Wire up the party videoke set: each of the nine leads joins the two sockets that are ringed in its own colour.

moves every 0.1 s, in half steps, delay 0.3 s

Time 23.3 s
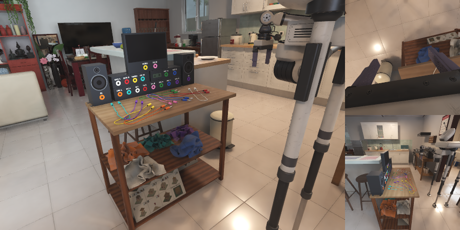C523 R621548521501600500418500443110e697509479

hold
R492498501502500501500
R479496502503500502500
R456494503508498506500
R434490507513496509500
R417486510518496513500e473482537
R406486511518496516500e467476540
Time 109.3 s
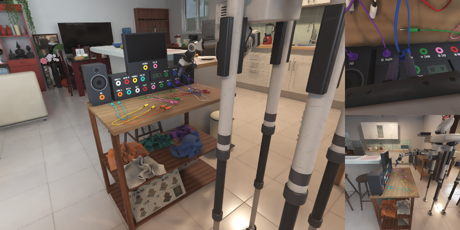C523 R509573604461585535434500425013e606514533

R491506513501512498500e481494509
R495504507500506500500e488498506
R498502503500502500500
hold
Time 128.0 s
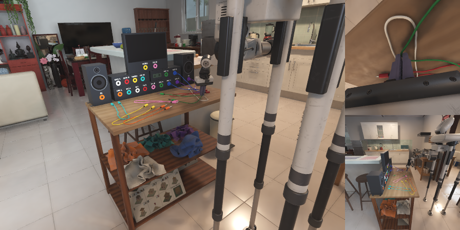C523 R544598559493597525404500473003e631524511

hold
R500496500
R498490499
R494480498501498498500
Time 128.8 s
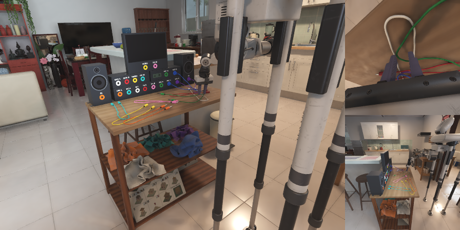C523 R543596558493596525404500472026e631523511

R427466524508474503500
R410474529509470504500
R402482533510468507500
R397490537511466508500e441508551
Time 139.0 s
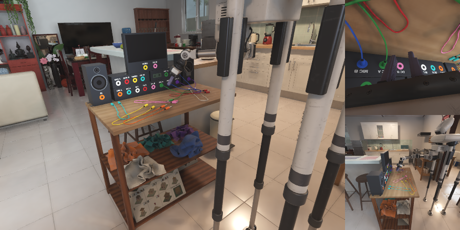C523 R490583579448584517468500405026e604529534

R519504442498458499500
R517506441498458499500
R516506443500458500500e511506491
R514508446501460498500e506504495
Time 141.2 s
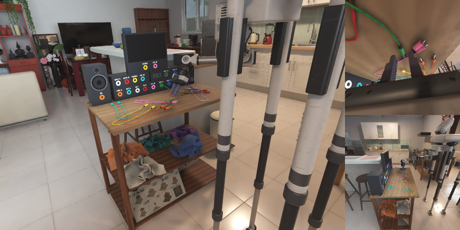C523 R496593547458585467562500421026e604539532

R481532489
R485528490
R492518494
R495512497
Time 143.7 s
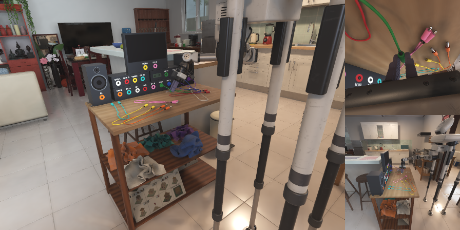C523 R494588552452585478540500409013e606536532

R504476557502540501500e504474501
R504480560502540501500
R504482560500540500500
R503482558500542500500
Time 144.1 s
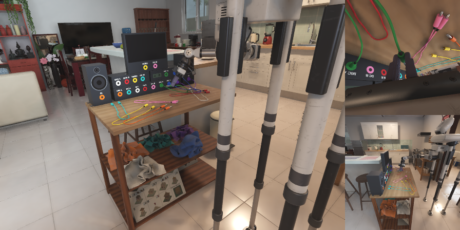C523 R495581564447585495510500400013e609531531

R504482557500542500500
R503482558502540501500
R503482558500540500500e489474509
R501484557500540500500
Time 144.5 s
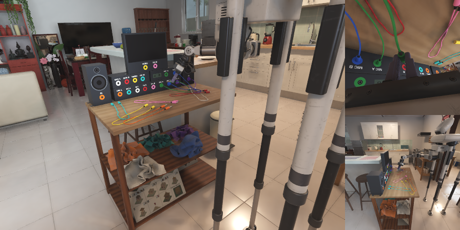C523 R496577575448585510481500402013e608526532

R499486556500540500500
R497490552502540501500
R493494547502540501500
R489500539500540500500e468482517
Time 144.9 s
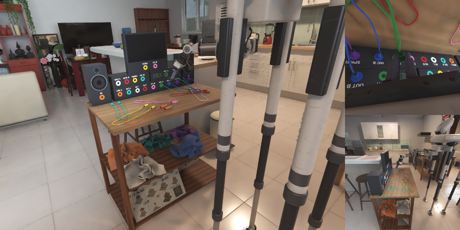C523 R496574587453585524455500411013e606522534

R486504534500538500500
R483506527500534500500
R485510521500528500500
R488508513500520500500
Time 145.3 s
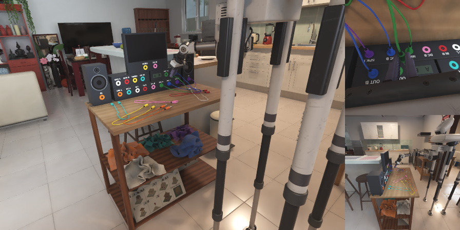C523 R494573596461585536432500427013e600519537

R493506510501512498500
R495502504500506500500
R499500502500504500500
R500500500
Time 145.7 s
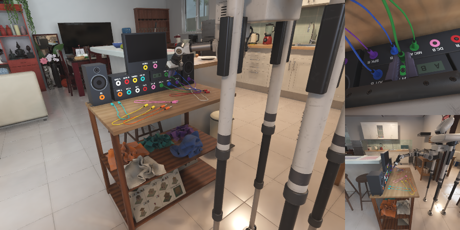C523 R492575600468585542420500440013e594518540

hold
hold
R500498507
R501494516
R500492524
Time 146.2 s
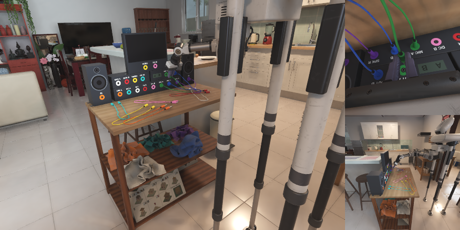C523 R491575601469585543418500442013e592519540

R496492529
R490496527
R487498525
R484500523
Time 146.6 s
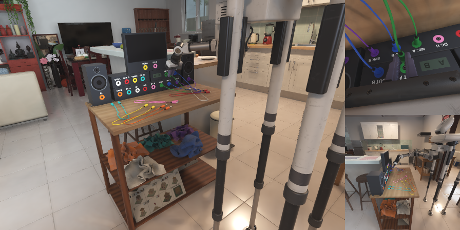C523 R491574604469585543418500442013e591519540

R482498522
R485500521
R484498523
R484498523505500503500
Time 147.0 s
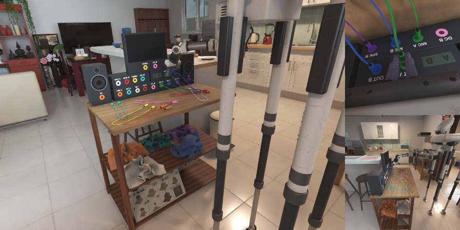C523 R489574609469585543418500442013e587519542

R481498526e484494506
R481498526509500504500e488494503
R485498521e492498501
R488498516507500505500e496506502
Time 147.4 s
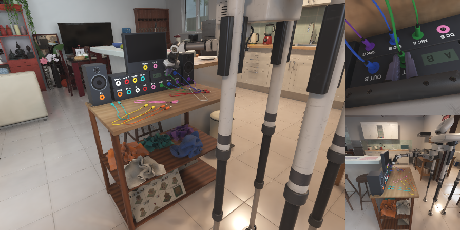C523 R487574612470585542418500442013e583520543

Re499504502
hold
hold
R494500508505500503500
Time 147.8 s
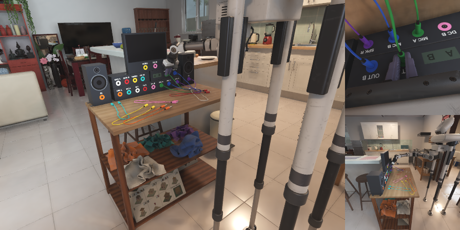C523 R486574613470585543418500442013e582519544

R499500502502500501500
R501500498
R501500498500500500510
hold
hold
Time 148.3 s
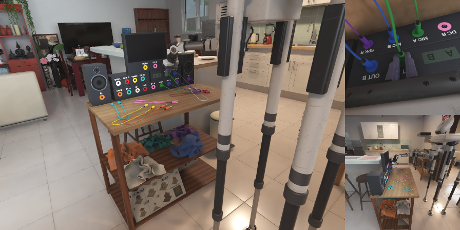C523 R486574613470585543418500442013e582519544

hold
hold
hold
R500498500
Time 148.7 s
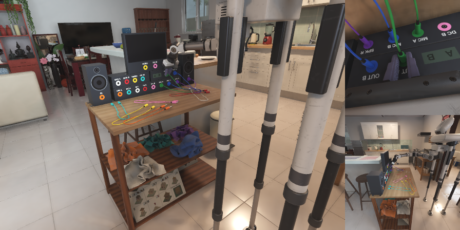C523 R486574613470585543418500442018e582519544

R502494497
R505490493
R512482484499498502500
R517474473499494502500e531484490
R519470457500490500500e539478486
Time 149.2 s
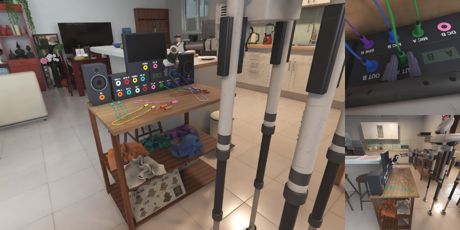C523 R486573613470585543418500442023e583518543

R517470441500488500491e543480484
R511478422500486500500e548484480
R502482411500482500500e546486481
R487500397500478500500e532498486
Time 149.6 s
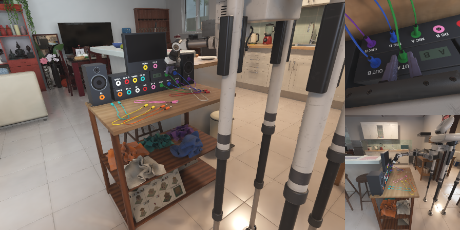C523 R489568607468585542420500439023e588515542

R473508393500478500500e521502491
R466518390498478499500e507504497
R464518388498478499500e499506502
R461518389498478499500e492504504
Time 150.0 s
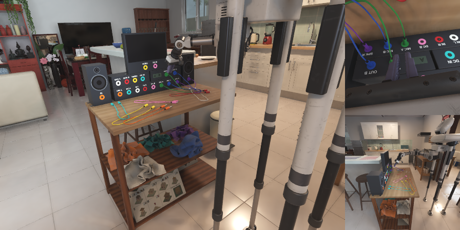C523 R490565590463585539428500430014e597513538

R463520387499478502500e487504505
R461520389500478500500
R463516387500478500500
R463520387498478499500
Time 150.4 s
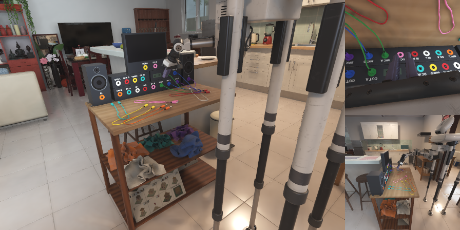C523 R483568568458585533439501420014e597514538

R461518389497478500500e460510515
R463518390500478500500e454508516
R463518387500478500500e446510518
R463520387500478500500e436518518
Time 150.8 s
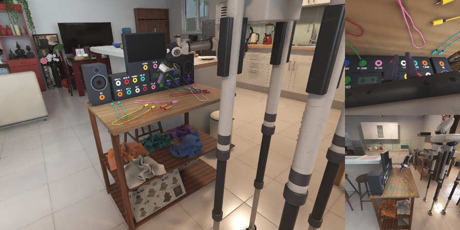C523 R476572548454585527451501413014e592516540

R461516389500478500500e430514519
R463518387500478500500e420514516
R463520387498480499500
R461518389498480499500
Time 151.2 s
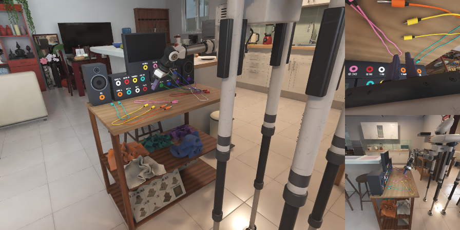C523 R468576523450585519466501406014e581518544

R461518389500478500500e402522504
R463518387499478502500e401520498
R464518388499478502500e397518490
R463520393500478500500e396522484
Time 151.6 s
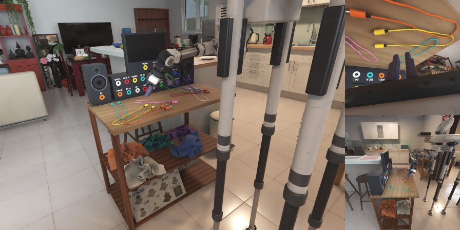C523 R460579500448585511480500402014e564522546

R462524402500478500500e399522477
R464530416500480500500e414524476
R467534432500480500500e431524476
R472534453500482500500e454520482
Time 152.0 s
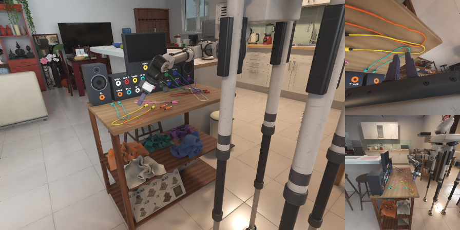C523 R454582481447585504493500400014e543526545

R477530471500486500500e472520487
R486524485499492502500e487512493
R493518495499494502500e498510496
R497510500e500502497
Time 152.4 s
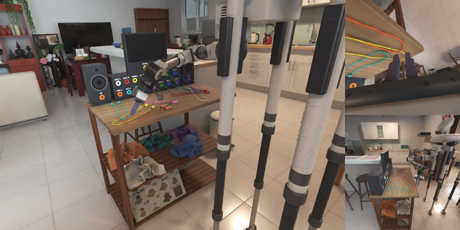C523 R446589464447585496509501400014e528530540

hold
R499500502
hold
hold
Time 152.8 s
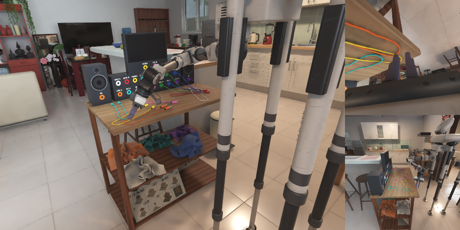C523 R444593462447584493513500401014e527532540

R496510502501502498500
R492520504
R487532505498504499500
R482536504498504499500
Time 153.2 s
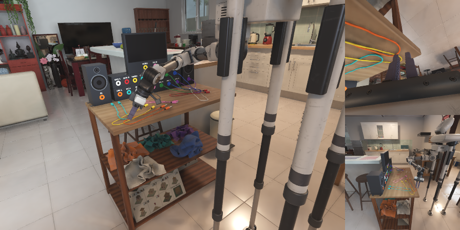C523 R444593462447584493513500401014e527532540

R483532503
R488522499
hold
hold
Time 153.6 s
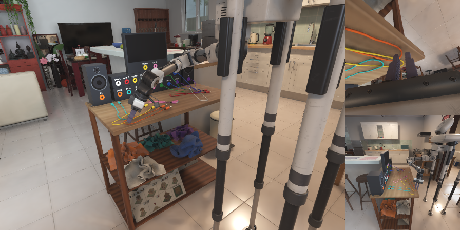C523 R441599463448585494511500401014e525536539

R497504500
R497504500500500500496
hold
hold
R498504503502500501497
